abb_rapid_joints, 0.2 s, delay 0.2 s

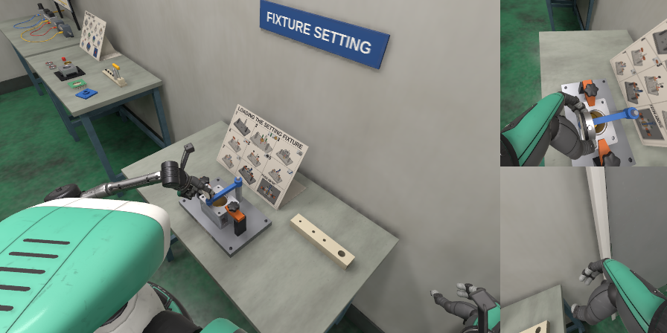R joints 60 121 -61 111 107 -25 60, 437 -525 343, 59 49 -65, 64 -77 0, 44, tips 15 17 124, 24 76 125, 7 77 125, -10 40 66, -21 39 59. L joints 46 57 -44 125 45 -93 148, 487 200 189, 48 -51 -71, -19 -85 49, 49, tips 15 -15 124, 24 -77 126, 7 -80 124, -10 -43 56, -22 -42 51. Torso joints 329. Base. Camera -18 -306 963, 62 39 -68, 54 -84 0
T_ROB_R: MoveAbsJ [60.1,120.6,-60.9,111.4,107.1,-25.3,60.3], vmax, fine, tool0;
T_ROB_R: g_MoveTo 44.5;
T_ROB_R: Set_thumb [15.0,17.0,124.4];
T_ROB_R: Set_index [23.5,76.3,124.9];
T_ROB_R: Set_middle [6.5,76.6,125.2];
T_ROB_R: Set_ring [-9.8,40.2,65.7];
T_ROB_R: Set_little [-21.5,39.2,59.4];
T_ROB_L: MoveAbsJ [46.0,57.2,-44.0,125.2,45.1,-93.5,148.0], vmax, fine, tool0;
T_ROB_L: g_MoveTo 48.5;
T_ROB_L: Set_thumb [15.4,-14.7,124.3];
T_ROB_L: Set_index [23.7,-76.9,125.6];
T_ROB_L: Set_middle [6.5,-79.6,124.2];
T_ROB_L: Set_ring [-10.1,-43.2,55.7];
T_ROB_L: Set_little [-22.0,-42.2,50.6];
Set_torso [328.7];
Set_base [0.0,0.0,0.0];

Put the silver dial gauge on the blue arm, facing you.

T_ROB_R: g_MoveTo 44.6;
T_ROB_R: Set_thumb [15.1,16.8,124.4];
T_ROB_R: Set_index [23.5,76.7,125.4];
T_ROB_R: Set_middle [6.5,76.3,125.3];
T_ROB_R: Set_ring [-9.8,39.8,65.5];
T_ROB_R: Set_little [-21.1,39.2,59.4];
T_ROB_L: MoveAbsJ [44.8,57.2,-44.6,125.0,43.9,-92.2,148.3], vmax, fine, tool0;
T_ROB_L: g_MoveTo 34.0;
T_ROB_L: Set_thumb [18.3,-36.6,120.3];
T_ROB_L: Set_index [22.0,-59.8,122.5];
T_ROB_L: Set_middle [6.5,-75.3,123.2];
T_ROB_L: Set_ring [-10.2,-43.5,55.5];
T_ROB_L: Set_little [-21.3,-41.4,51.3];
Set_base [0.0,-0.1,0.0];
